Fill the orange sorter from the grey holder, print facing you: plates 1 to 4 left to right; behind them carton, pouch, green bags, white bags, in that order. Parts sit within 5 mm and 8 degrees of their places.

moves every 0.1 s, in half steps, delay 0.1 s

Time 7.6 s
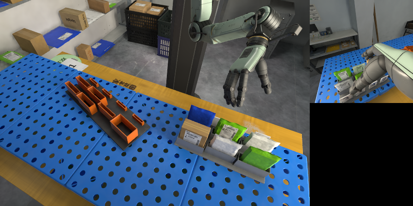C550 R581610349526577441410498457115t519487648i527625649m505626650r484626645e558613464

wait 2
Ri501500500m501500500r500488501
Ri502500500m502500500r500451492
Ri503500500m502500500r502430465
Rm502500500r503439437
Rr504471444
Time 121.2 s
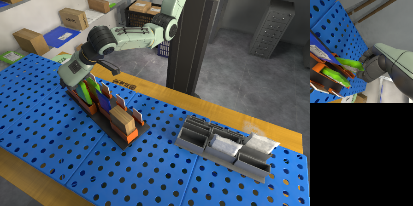C550 R420628385468577556425516436018t519537648i531574650m508574650r487552567e509598441

R500500500
hold
R500502500
R502506499
R502518499
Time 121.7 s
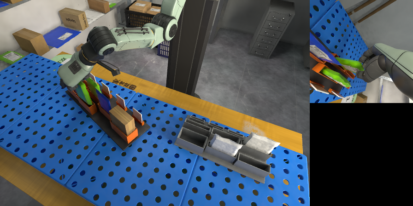C550 R420629385468577556425515436018t519537648i531574650m508574650r487552567e509598441

R501532502
R501542502
R501542502
R503532501
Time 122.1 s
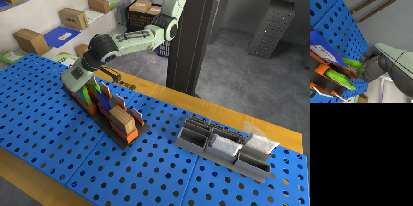C550 R420636385468577556425516436018t520537648i531574650m508574649r487552567e510599442

R502518499500500500500
R500508500t501512497i499493498m500493498
R500502500t500501500i500499500m500499500
Rt500499500i500501500m500501500
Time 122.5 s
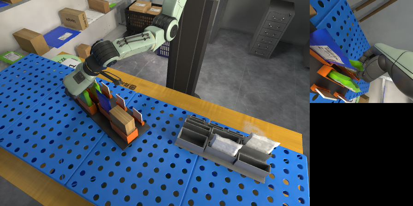C550 R420640385468577556425516436018t520537648i531574650m508574650r487552567e511599442

hold
Rt500500499i500501499m500501499
Rt500499500i500501500m500501500
Rt500496500i500504500m500505500
Rt499494500i500506500m500506500r500498505
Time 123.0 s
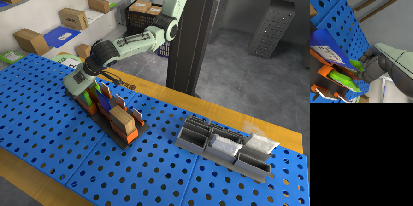C550 R420640385468577556425516436023t520535648i531577650m508576650r487552567e511599442

Rt500495500r500496508
Rt500498500r500497508
Rr500499506
Rr500500505
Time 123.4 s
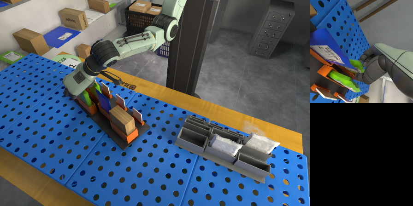C550 R420640385468577556425516436033t520530648i531582650m508582650r487549576e511599442

hold
hold
R500494500
R500486500
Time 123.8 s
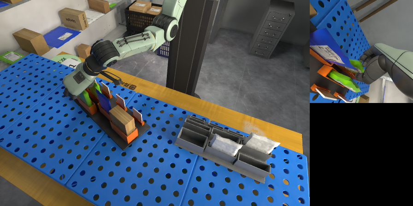C550 R420640385468577556425516436033t520530648i531582650m508582650r487549579e511599442

R500468500
R503450501
R516436494
R535432488498498501500
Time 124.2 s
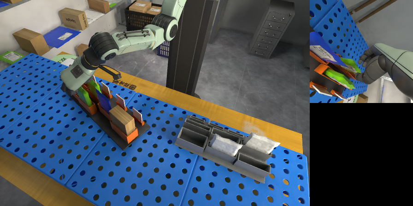C550 R420632385468577556425515436033t520530648i531582650m508582650r487549579e510599441

R568442479497494502500
R598458471496492501500i500499500
R618474464496492501500t500503500m500498500
R627486463496492501500t500500501m500499500
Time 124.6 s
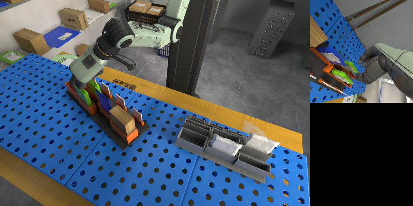C550 R437620379464578551428512431033t520530648i531582650m508582650r487549579e516601441

R630494461496490501500t500502500i500499500m500499500
R630498461496490501500t500507498i499496499m500496499r500500497
R630500464494490499500t500501500i500499500m500500501r500500501
R630500464494490499500m500501500r500500501
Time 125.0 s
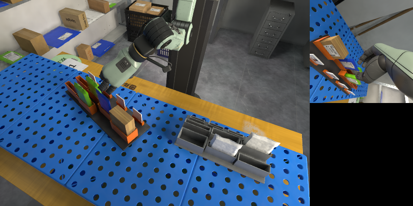C550 R464619370459580544434508426026t520535648i530579649m508579649r487549578e529605442

R631502463494490499500
R630504464496492501500m500501500
R630504461494492499500m500499500
R630504461494490499500t500501500i500499500
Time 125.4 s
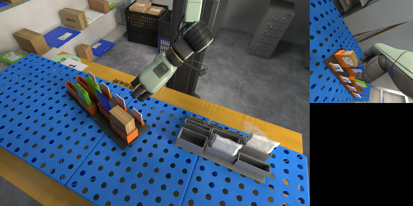C550 R492619361456581538439504421030t519532649i531580650m508581650r487549580e540606443

R629504462493490500500
R628504465493490500500
R628502465494490499500
R628502465494490499500m500499500
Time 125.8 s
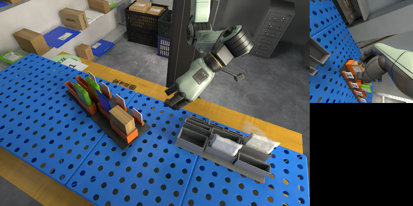C550 R520620352452583530445499416028t520533649i531579650m508580650r487549580e550605441

R629504462493490500500
R627504463492490498500
R627504463492490498500
R627506463492490498500
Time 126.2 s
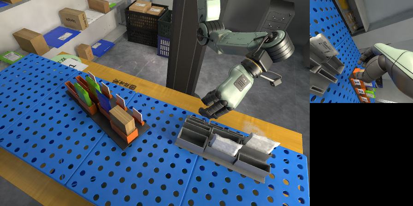C550 R548620343450584522452494413027t520533649i531579650m508579650r487549580e561602436

R627508463494490499500
R628510465494490499500
R624512466492490498500
R619518466492490498500
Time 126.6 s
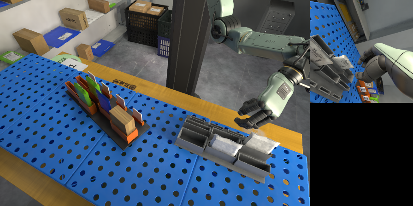C550 R576622335448584514458490410027t520533649i531579650m508579650r487549580e574594430

R604528469493490497500
R584536475493492497500
R552540484
R526540492
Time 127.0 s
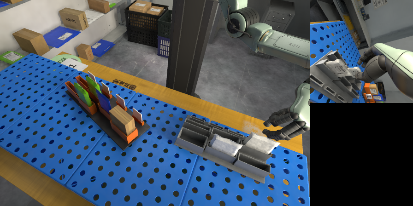C550 R597629328447585508463485408027t520533649i531579650m508579650r487549580e586585425

R508530497
R502514499499498498500
R500506500499498498500
hold
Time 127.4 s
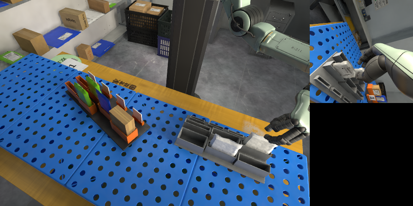C550 R599634327448585507464485408027t520533649i531579650m508579650r487549580e588582424

R499500498
hold
hold
hold
R500504500
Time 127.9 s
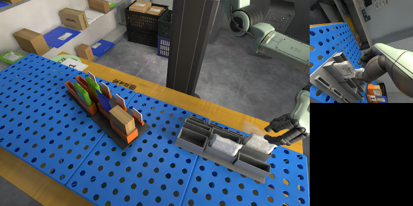C550 R599634327448585506464485408027t520533649i531579650m508579650r487549580e588583424

R501512502
R501524502
R499536503t500502500i500499500m500499500
R499540503t500501500i500501500m500501500
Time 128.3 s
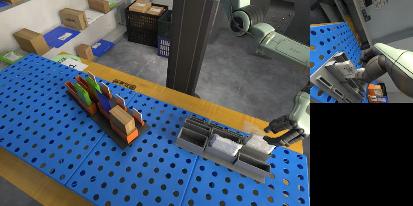C550 R600637327448585506464485408027t520533649i531579650m508579650r487549580e588582424

R500538500t500506499i500498500m500498500r500500499
R500526500t500501500i500499500m500499500r500499500
R500514500t500504500i500496500m500495500
Rt500503500i500496500m500495500r500500501
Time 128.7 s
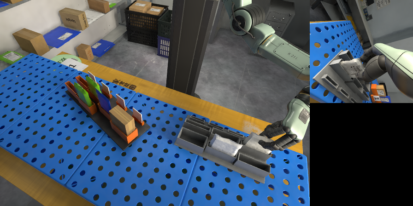C550 R599645327448585507464485408022t520537648i531578650m508578650r487548579e589581423

Ri500496500
Rt500504500i500496500m500495500
Ri500496500m500495500
Rt500503500i500496500m500495500
